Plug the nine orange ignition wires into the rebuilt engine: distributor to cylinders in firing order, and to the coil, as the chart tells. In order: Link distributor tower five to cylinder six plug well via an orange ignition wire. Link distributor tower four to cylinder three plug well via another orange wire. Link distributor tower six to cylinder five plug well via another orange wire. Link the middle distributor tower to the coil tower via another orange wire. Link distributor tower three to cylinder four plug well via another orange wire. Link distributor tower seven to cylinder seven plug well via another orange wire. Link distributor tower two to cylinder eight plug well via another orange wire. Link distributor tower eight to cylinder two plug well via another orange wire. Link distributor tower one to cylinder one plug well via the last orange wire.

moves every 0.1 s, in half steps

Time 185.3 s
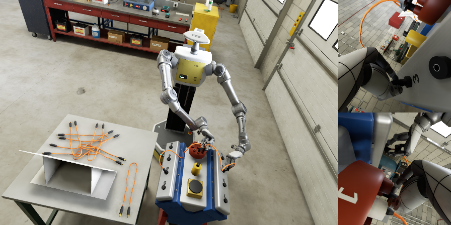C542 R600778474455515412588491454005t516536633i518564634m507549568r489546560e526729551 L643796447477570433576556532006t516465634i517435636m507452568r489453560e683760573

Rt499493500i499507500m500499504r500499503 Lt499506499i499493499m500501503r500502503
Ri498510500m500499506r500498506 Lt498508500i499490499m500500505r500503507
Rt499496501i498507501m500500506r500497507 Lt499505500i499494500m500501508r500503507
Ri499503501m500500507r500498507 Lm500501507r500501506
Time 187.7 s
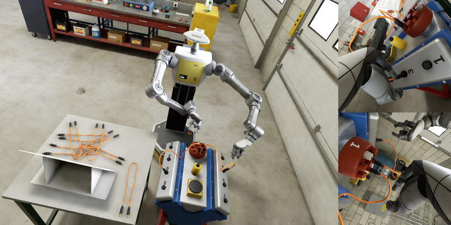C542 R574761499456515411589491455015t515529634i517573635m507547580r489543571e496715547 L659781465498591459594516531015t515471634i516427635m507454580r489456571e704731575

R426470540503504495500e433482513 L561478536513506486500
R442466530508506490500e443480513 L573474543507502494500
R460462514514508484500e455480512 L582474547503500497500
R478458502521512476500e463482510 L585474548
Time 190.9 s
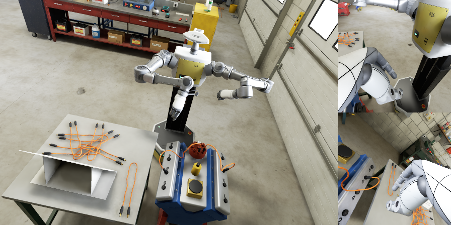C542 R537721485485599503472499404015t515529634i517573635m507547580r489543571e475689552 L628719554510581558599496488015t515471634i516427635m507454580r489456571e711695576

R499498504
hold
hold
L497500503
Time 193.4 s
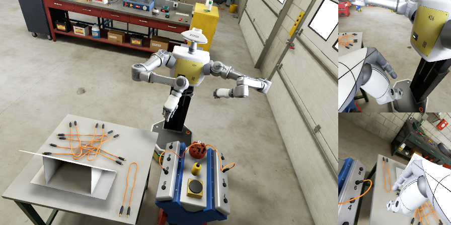C542 R526718479499600501448501414015t515529634i517573635m507547580r489543571e467687552 L620719559509579561599497489015t515471634i516427635m507454580r489456571e704696578

B504458519
B505451522
B506445525
B507440528
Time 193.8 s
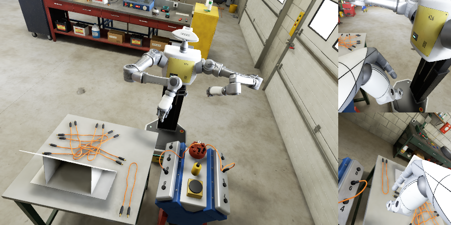C542 R518718477500600501454501411015t515529634i517573635m507547580r489543571e454687546 L606719562505579561600497496015t515471634i516427635m507454580r489456571e689696587

B507435529
B508432531
B508429532
B508427533
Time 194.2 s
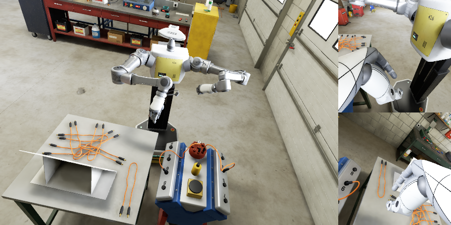C542 R505718472500600501462501408015t515529634i517573635m507547580r489543571e436687535 L586719566500579561600497505015t515471634i516427635m507454580r489456571e667696597

B508426534
B509426534
B509426533
B508428532
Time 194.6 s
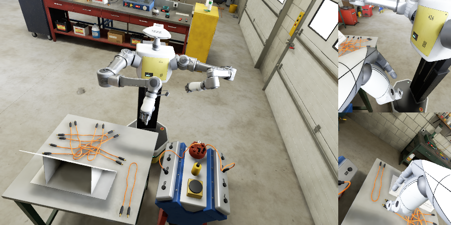C542 R492718467499600501471501404015t515529634i517573635m507547580r489543571e418687523 L564719567494579561599497514015t515471634i516427635m507454580r489456571e641696607

B508431532
B508435530
B507439528
B506444525
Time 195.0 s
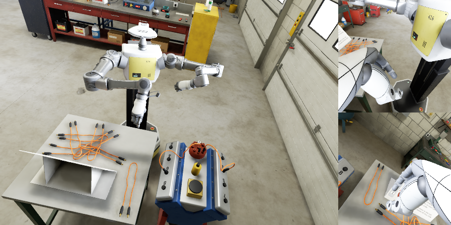C542 R481718460499600501479501402015t515529634i517573635m507547580r489543571e403687510 L544719567489579560597496523015t515471634i516427635m507454580r489456571e617696613

B505450523
B504456520
B504463517
B503471513
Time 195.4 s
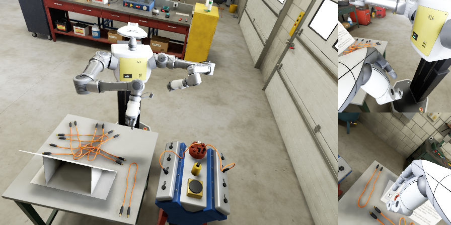C542 R474718455499600501485501401015t515529634i517573635m507547580r489543571e393687500 L530719565485579560596496529015t515471634i516427635m507454580r489456571e601696616

B502479510
B501487506
hold
hold
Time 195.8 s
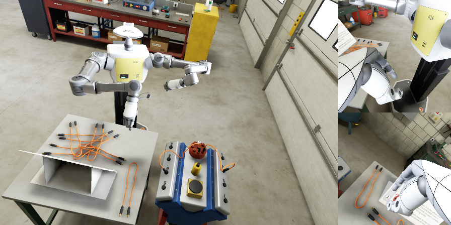C542 R472719454499600501487501401015t515529634i517573635m507547580r489543571e389687497 L525719565484579559595496530015t515471634i516427635m507454580r489456571e595696617

hold
Rt500498500i499502500
Rt498489502i499513502
Rt496476502i499526502
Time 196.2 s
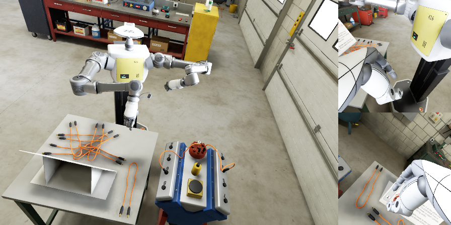C542 R473718454499600501487501401020t514526635i516576636m507547580r489543571e389687497 L526719565484579559595497531015t515471634i516427635m507454580r489456571e596696617

Rt495469500i500529500
Rt496472497i501526497
hold
Rt499492498
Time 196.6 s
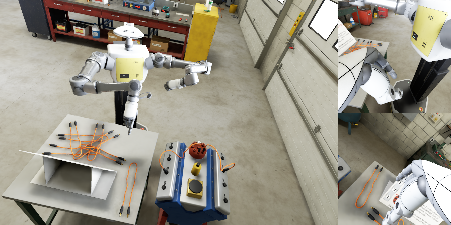C542 R472718454499600501487501401067t509495634i516608635m507547580r489543571e389687497 L526719565484579559595497530015t515471634i516427635m507454580r489456571e596696617

hold
Rt500501500i500498501
R496506501t501504501i500492501
R498520501t501507501i499489501
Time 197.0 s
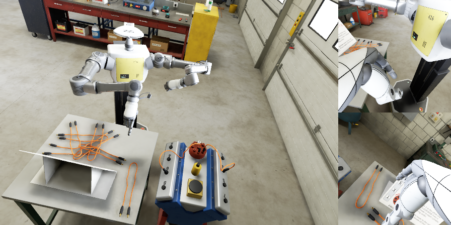C542 R472719454499600501487501401070t509492634i517609635m507547580r489543571e389687497 L526719565484579559595496530015t515471634i516427635m507454580r489456571e596696617

R502544499t501509500i499490500
R503568497t502510500
R503584495t501509500i500495499
R502594493t502509497i501493496
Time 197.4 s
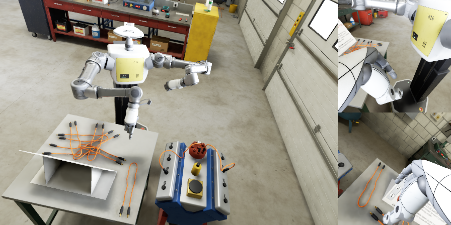C542 R474732453499600501487501401053t511504634i516598635m507547580r489543571e390695496 L526719565484579559595497530015t515471634i516427635m507454580r489456571e596696617

R502596493t502510493i500490493e501552502
R505596495t502510490i500490490e505552503
R505594497498498499500t502510491i500490492e507550502
R505596495t502510494i501490495
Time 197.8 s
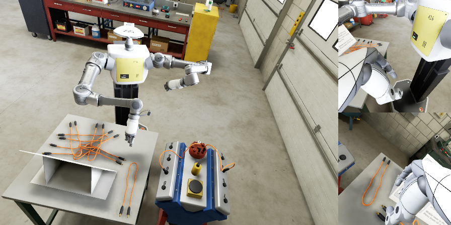C542 R475752451499600501488501401033t514517625i516584625m507547580r489543571e390706497 L526719565484579559595496530015t515471634i516427635m507454580r489456571e596696617

R503596495t502509497i501490498
R505594495499500498500t501506499i501491499
R503592495t501504500
R503590495t501503500i501495500e515546511
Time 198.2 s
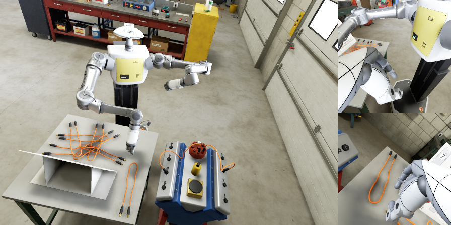C542 R477772450499600501488501401019t516525622i518573623m507547580r489543571e392717498 L526719565484579559595496530015t515471634i516427635m507454580r489456571e596696617

R503572497t500504500
R501550498
R498528501t501504500i500499500
Rt500502500i500497499
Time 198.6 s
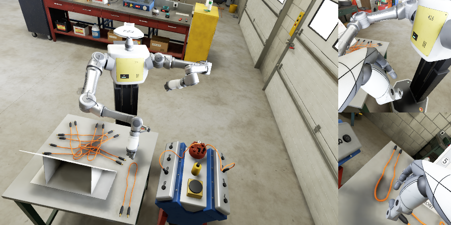C542 R477784449499600501488501401014t516529622i518570624m507547580r489543571e394723500 L526719565484579559595497530015t515471634i516427635m507454580r489456571e596696617

Rt500508498i501491497m500500497r500501498
R498498501t500502500i499500500m500499500r500501500
Ri499503501m500500501
Ri499505502m500500502r500500501
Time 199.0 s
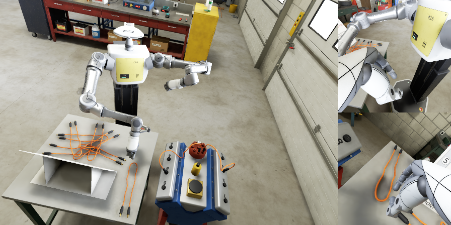C542 R477785449500600500488500401008t517533621i518568623m507547580r489544571e394723500 L526719565484579559595497530015t515471634i516427635m507454580r489456571e596696617

R499502502
R500510500
R501524498
R505538495
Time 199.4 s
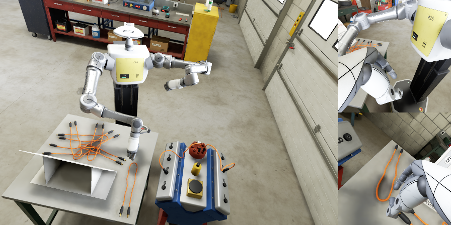C542 R478787449500600501488500401010t517532622i518570624m507547580r489544571e395725500 L526719565484579559595496530015t515471634i516427635m507454580r489456571e596696617

R507544494498500499500
R505544497
R501540498
R500536500e515518509
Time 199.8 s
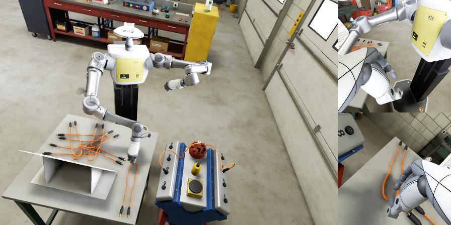C542 R479797447500600500488500401010t517532622i518570624m507547580r489544571e398730502 L526719565484579559595497530015t515471634i516427635m507454580r489456571e596696617

R501530502e514510507
R499526502
R496520501
R496514501
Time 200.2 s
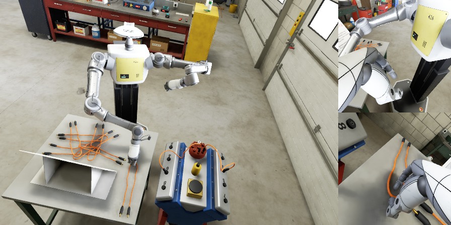C542 R480803447500600500488500401010t517532622i518570624m507547580r489544571e400733503 L526719565484579559595496530015t515471634i516427635m507454580r489456571e596695617

hold
R499500502
R499498502
hold
Ri500499500
Rt500503501i500496500
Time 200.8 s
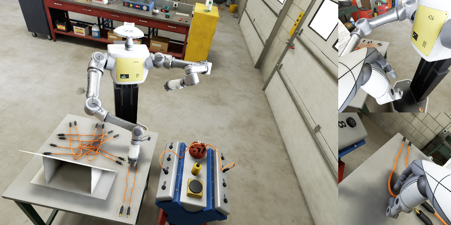C542 R480804447500600499488500401010t517532622i518570624m507547580r489544571e400733504 L526719565484579559595497530015t515471634i516427635m507454580r489456571e596695617

Rt501504501i501495500
Rt501505500i501495500
Rt501506500i501495500
Rt501506500i500495500
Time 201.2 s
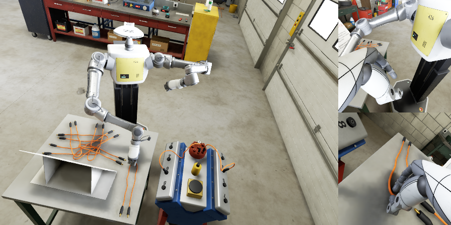C542 R480804447500600499488500401000t518539622i519563624m507547580r489544571e400733504 L526719565484579559595497530015t515471634i516427635m507454580r489456571e596695617

Rt501505500i500495500
Rt501505500i500495500
Rt501506500i501495500
Ri501494500
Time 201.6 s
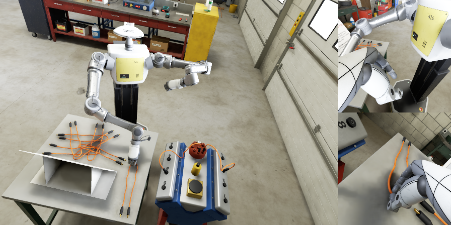C542 R480803447500600499488499401000t518543624i519560625m507547580r489544571e400733504 L526719565484579559595497530015t515471634i516427635m507454580r489456571e596695617

Rt501507499i501494498
R499502502t501505498i501496498
R499502502t501509497i501492496m500500497r500500498
Rt501509496r500500497
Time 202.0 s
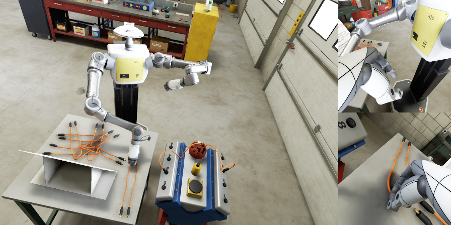C542 R480803447500600499488499401000t518544624i519559625m507547579r489544570e400733504 L526719565484579559595497530015t515471634i516427635m507454580r489456571e596695617

R497500503m500500496r500500497
Rt501509496m500500497r500500497
Rt501509496m500500497r500500497
Rm500500497r500500497
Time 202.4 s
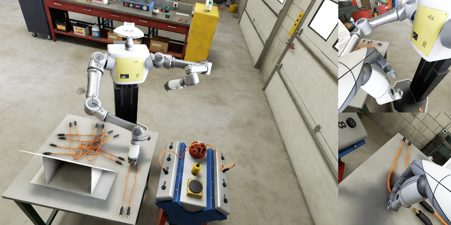C542 R480803447500600499488499401000t518544624i519559625m507547575r489544566e400733504 L526719565484579559595497530015t515471634i516427635m507454580r489456571e596695617

Rm500500497r500500497
R498498501m500500497r500501497
Rt502515493i503486492
Rt503523488i505478486m500501498
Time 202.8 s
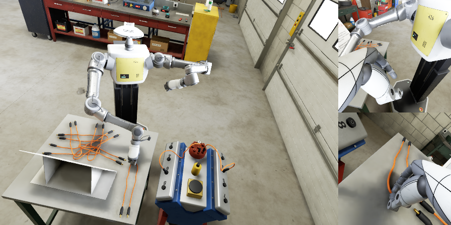C542 R480803447500600500488500401000t518544624i520559625m507547572r489545563e400733504 L526719565484579559595497530015t515471634i516427635m507454580r489456571e596695617

R496496501t504528484i506474481m500501498r500501499
R496492501t504528484m500501497r500501498
R496488501t504528484
R499484502t504528484
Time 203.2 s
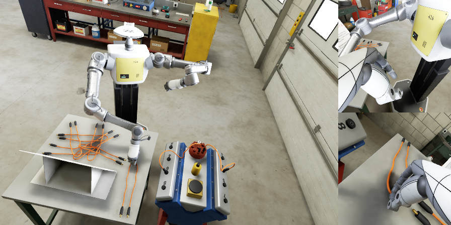C542 R479802447500600499488500401000t518544624i519558625m507549569r489546561e399733503 L526719565484579559595497530015t515471634i516427635m507454580r489456571e596695617

R499476502t504528484m500500499r500501499
R499470502t504528484
R496462501t504528484
R496454501t504528484
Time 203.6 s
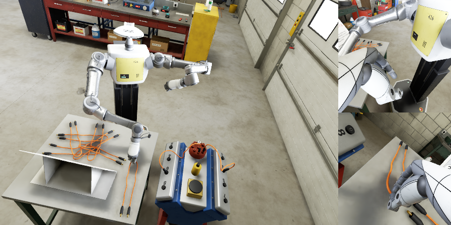C542 R479796447500600499488499401000t518544624i519558625m507549568r489547560e398730502 L526719565484579559595497530015t515471634i516427635m507454580r489456571e596695617

R498444501t504528484
R499436502t504528484e499462488
R497428503t504528484
R496422501t504528484
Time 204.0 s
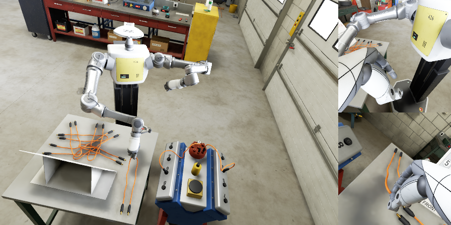C542 R479782447501600499488499401000t518544624i519558625m507549568r489547560e396723500 L526719565484579559595497530015t515471634i516427635m507454580r489456571e596695617

R499420502t504528484
R496416501t504528484
R497412503t504528484e501448489
R497410503t504528484
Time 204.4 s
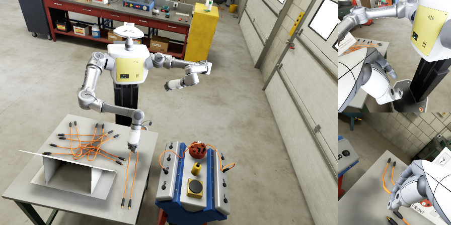C542 R479765447501600499488499401000t518544624i519558625m507549568r489547560e395714498 L526719565484579559595497530015t515471634i516427635m507454580r489456571e596696617

R497412503t504528484
R499414502t504528484
R498412501t504528484
R496412501t504528484e509448496
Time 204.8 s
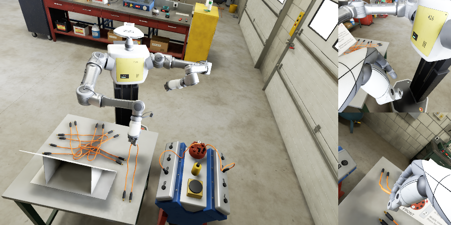C542 R479747447501600499488499401000t518544624i519558625m507549568r489547560e395705497 L526719565484579559595497530015t515471634i516427635m507454580r489456571e596696617

R494414502t504528484
R497412503t504528484
R497410503t504528484
R496412501t504528484
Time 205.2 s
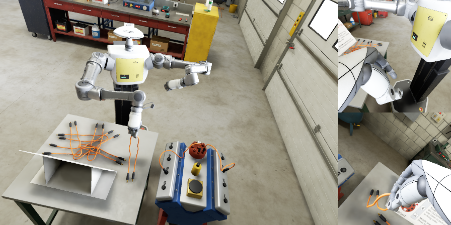C542 R479729448501600499488500401000t518544624i519558625m507549568r489547560e395695497 L526719565484579559595497530015t515471634i516427635m507454580r489456571e596696617

R496412501t504528484
R496414501t504528484e514448505
R495414503t504528484
R495412503t504528484
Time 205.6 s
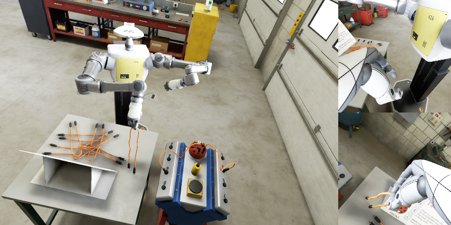C542 R479712447500600500488500401000t518544624i519558625m507549568r489547560e397684497 L526719565484579559595496530015t515471634i516427635m507454580r489456571e596695617

R497416503t504528484
R499420502t504528484
R497432503t504528484
R497444503t504528484
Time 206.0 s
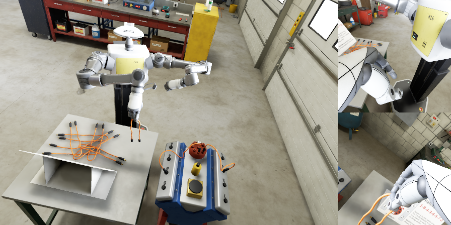C542 R479696448500600500488500401000t518544624i519558625m507549568r489547560e400676499 L526719565484579559595497530015t515471634i516427635m507454580r489456571e596696617

R496460501t504528484
R494474502t504528484
R494484502t504528484
Rt504528484
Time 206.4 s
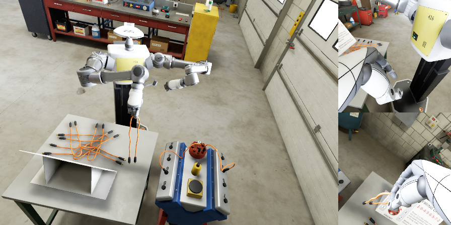C542 R479692447500600500488500401000t518544624i519558625m507549568r489547560e401672500 L526719565484579559595496530015t515471634i516427635m507454580r489456571e596696617

Rt504528484
Rt504528484
Rt504528484
Rt504528484
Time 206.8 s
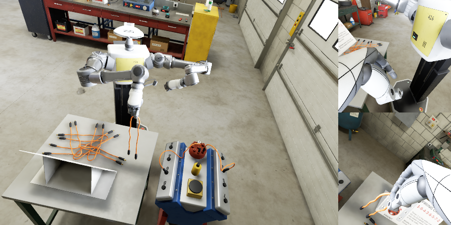C542 R479692448500600500488500401000t518544624i519558625m507549568r489547560e401672500 L526719565484579559595497530015t515471634i516427635m507454580r489456571e596696617

R497498503t504528484
Rt504528484
Rt504528484
Rt504528484
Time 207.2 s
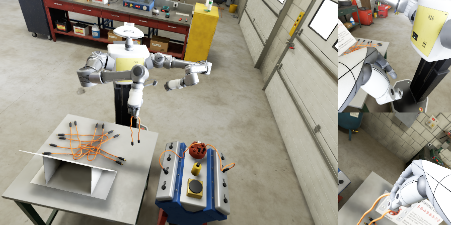C542 R479692448500600500488500401000t518544624i519558625m507549568r489547560e401672500 L526719565484579559595497530015t515471634i516427635m507454580r489456571e596696617

Rt504528484
Rt504528484
Rt504528484
Rt504528484
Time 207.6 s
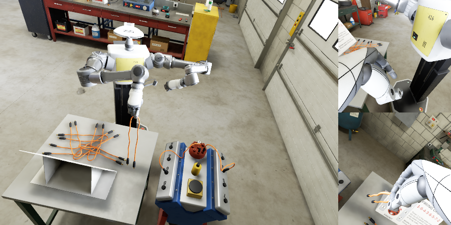C542 R479692448500600500488500401000t518544624i519558625m507549568r489547560e401672500 L526719565484579559595497530015t515471634i516427635m507454580r489456571e596696617

R497498503t504528484
R498498507t504528484e502494501
R499500511t504528484
R499500519t504528484
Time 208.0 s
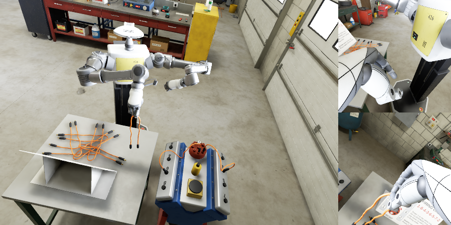C542 R479692449500600500488500401000t518544624i519558625m507549568r489547560e401671500 L526719565484579559595497530015t515471634i516427635m507454580r489456571e596695617

R499504527t504528484e496492501
R501504535t504528484e491480504
R503504545t504528484e489472507
R504506555t504528484e490464511
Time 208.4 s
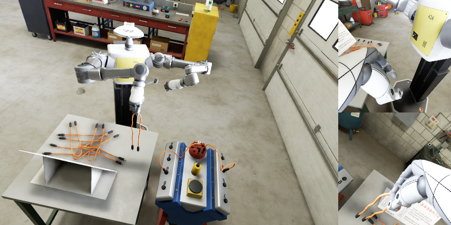C542 R480693456500600499488499401000t518544624i519558625m507549568r489547560e398668501 L526719565484579559595497530015t515471634i516427635m507454580r489456571e596695617

R506508564t504528484e489454515
R507508573t504528484e492448519
R507508581t504528484e498458515
R508512587t504528484e504464515
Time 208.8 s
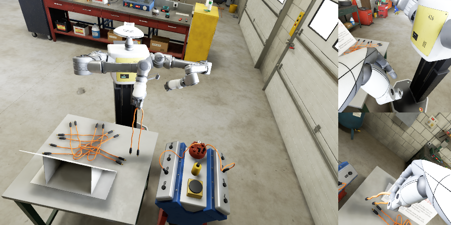C542 R482696472500600499488499401000t518544624i519558625m507549568r489547560e395658504 L526719565484579559595497530015t515471634i516427635m507454580r489456571e596695617

R509514589t504528484e509462518
R509516589t504528484e513464517
R510520586t504528484e517462518
R508528579t504528484e521474515
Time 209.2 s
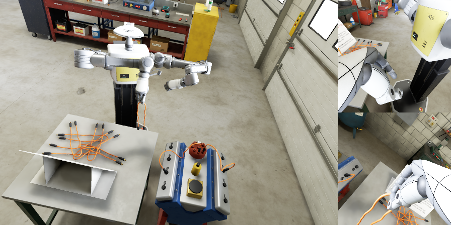C542 R484700490501600499488499401000t518544623i519558625m507549568r489547560e396650508 L526719565484579559595497530015t515471634i516427635m507454580r489456571e596695617

R507534568502500501500t504528484e522492507
R505538552t504528485e520506499
R504540538t504528484
R499542521t504528484
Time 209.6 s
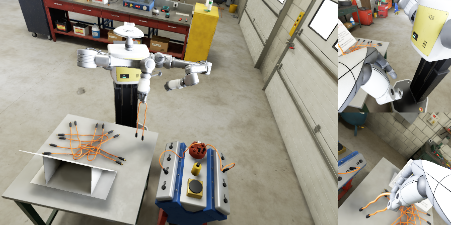C542 R485709500500600499488499401000t518544624i519558625m507549568r489547560e400649509 L526719565484579559595497530015t515471634i516427635m507454580r489456571e596696617

R497542505t504528484
R494542485t504528484
R492542469t504528484
R490542453t504528484
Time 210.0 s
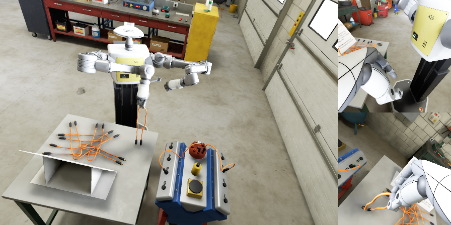C542 R485718495500600500488500401000t518544624i519558625m507549568r489547560e400655506 L526719565484579559595497530015t515471634i516427635m507454580r489456571e596696617

R489542443t504528484
R486540431t504528484
R485536425t504528484
R484536422t504528484e486534487
